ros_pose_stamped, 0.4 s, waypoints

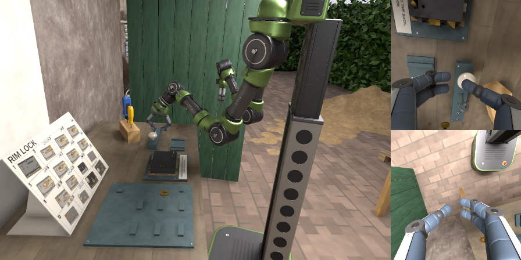R 325 -470 182, -1 0 -100, -8 100 0, 16, tips 0 -17 146, 12 16 147, -12 16 146. L 565 9 103, 7 2 -100, 95 30 7, 18, tips 0 18 129, 12 -16 130, -12 -17 130. Base. Camera 65 1178 616, 23 -90 -37, -96 -27 6
right_pose: {position: {x: 0.3247, y: -0.4695, z: 0.1821}, orientation: {x: 0.040, y: -0.999, z: -0.001, w: 0.003}}
right_gripper: {position: 0.0156}
right_thumb: {thumb_x: 0.0000, thumb_y: -0.0170, thumb_z: 0.1455}
right_index: {index_x: 0.0115, index_y: 0.0158, index_z: 0.1471}
right_middle: {middle_x: -0.0115, middle_y: 0.0158, middle_z: 0.1465}
left_pose: {position: {x: 0.5652, y: 0.0089, z: 0.1025}, orientation: {x: 0.591, y: 0.806, z: 0.029, w: 0.022}}
left_gripper: {position: 0.0176}
left_thumb: {thumb_x: 0.0000, thumb_y: 0.0179, thumb_z: 0.1295}
left_index: {index_x: 0.0115, index_y: -0.0162, index_z: 0.1302}
left_middle: {middle_x: -0.0115, middle_y: -0.0175, middle_z: 0.1304}
base: {forward: 0.0000, left: 0.0000, turn_left: 0.000}

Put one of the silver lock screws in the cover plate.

right_pose: {position: {x: 0.3248, y: -0.4697, z: 0.1820}, orientation: {x: 0.040, y: -0.999, z: -0.001, w: 0.003}}
right_gripper: {position: 0.0155}
right_thumb: {thumb_x: 0.0000, thumb_y: -0.0169, thumb_z: 0.1455}
right_index: {index_x: 0.0115, index_y: 0.0157, index_z: 0.1471}
right_middle: {middle_x: -0.0115, middle_y: 0.0150, middle_z: 0.1464}
left_pose: {position: {x: 0.5879, y: -0.0304, z: 0.1032}, orientation: {x: 0.591, y: 0.805, z: 0.036, w: 0.029}}
left_gripper: {position: 0.0179}
left_thumb: {thumb_x: 0.0000, thumb_y: 0.0182, thumb_z: 0.1296}
left_index: {index_x: 0.0115, index_y: -0.0165, index_z: 0.1304}
left_middle: {middle_x: -0.0115, middle_y: -0.0174, middle_z: 0.1304}
base: {forward: -0.0001, left: 0.0000, turn_left: 0.000}
